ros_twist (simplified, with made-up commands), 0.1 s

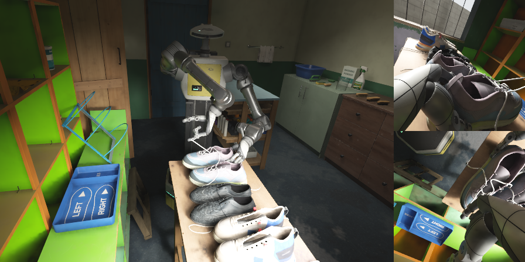R 636 -106 411, 11 -96 -26, 4 27 -96, 59, tips 10 0 134, 16 104 135, 7 48 80, -11 43 71. L 645 84 252, 6 -83 -55, -100 -6 -1, 66, tips 11 -6 134, 26 -88 136, 7 -88 135, -11 -91 131. Base. Camera 1611 -123 869, -90 6 -43, 4 100 5

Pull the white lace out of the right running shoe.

right_twist: {linear: {x: -0.008, y: -0.020, z: 0.010}, angular: {x: 0.00, y: 0.00, z: 0.00}}
right_gripper: {position: 0.058}
right_thumb: {thumb_x: 0.000, thumb_y: 0.000, thumb_z: 0.000}
right_index: {index_x: 0.000, index_y: 0.000, index_z: 0.000}
right_middle: {middle_x: 0.000, middle_y: 0.000, middle_z: 0.000}
right_ring: {ring_x: 0.000, ring_y: 0.000, ring_z: 0.000}
left_twist: {linear: {x: 0.000, y: 0.000, z: 0.000}, angular: {x: 0.00, y: 0.00, z: 0.00}}
left_gripper: {position: 0.051}
left_thumb: {thumb_x: 0.000, thumb_y: 0.000, thumb_z: 0.000}
left_index: {index_x: 0.000, index_y: 0.000, index_z: 0.000}
left_middle: {middle_x: 0.000, middle_y: 0.000, middle_z: 0.000}
left_ring: {ring_x: 0.000, ring_y: 0.000, ring_z: 0.000}
cmd_vel: {linear: {x: 0.000, y: 0.000}, angular: {z: 0.00}}
